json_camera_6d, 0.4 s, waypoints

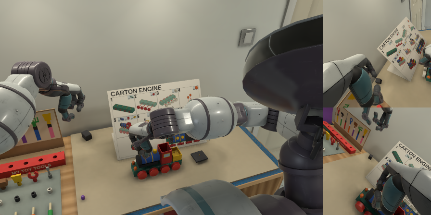R -84 171 994, -4 79 61, -57 -52 63, 4, tips 24 39 133, 27 72 135, 9 56 78. L -326 28 968, 4 84 55, -24 54 -81, 15, tips 24 -34 133, 26 -83 135, 9 -54 92. Base. Camera 822, 2 -83 -56
{"right": {"position": [-0.084, 0.171, 0.994], "rotation": [-0.821, 0.327, -0.468, -0.570, -0.522, 0.635], "gripper": 0.004, "thumb": [0.024, 0.039, 0.133], "index": [0.027, 0.072, 0.135], "middle": [0.009, 0.056, 0.078]}, "left": {"position": [-0.326, 0.028, 0.968], "rotation": [0.971, 0.097, -0.218, -0.235, 0.541, -0.807], "gripper": 0.015, "thumb": [0.024, -0.034, 0.133], "index": [0.026, -0.083, 0.135], "middle": [0.009, -0.054, 0.092]}, "base": [0.000, 0.000, 0.000]}

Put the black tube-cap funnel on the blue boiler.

{"right": {"position": [-0.084, 0.173, 0.998], "rotation": [-0.821, 0.328, -0.467, -0.570, -0.522, 0.635], "gripper": 0.000, "thumb": [0.025, 0.045, 0.130], "index": [0.028, 0.066, 0.133], "middle": [0.009, 0.056, 0.078]}, "left": {"position": [-0.326, 0.029, 0.968], "rotation": [0.971, 0.097, -0.218, -0.235, 0.541, -0.807], "gripper": 0.015, "thumb": [0.024, -0.033, 0.134], "index": [0.026, -0.083, 0.135], "middle": [0.009, -0.054, 0.092]}, "base": [0.000, 0.000, 0.000]}
